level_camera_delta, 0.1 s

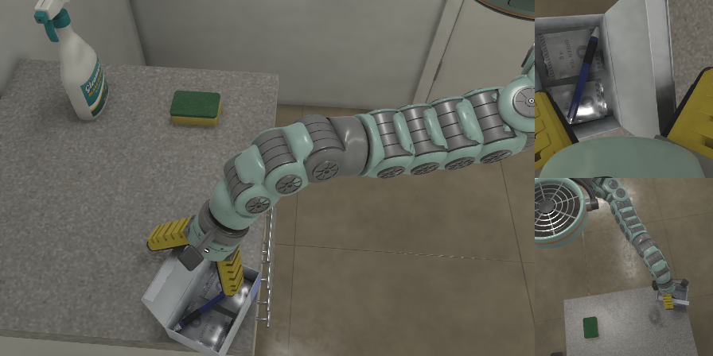R -111 698 317, -48 85 -23, -84 -37 39, 87. Camera 1680, 0 83 56, 100 0 0

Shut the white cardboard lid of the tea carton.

R520502490499501498501
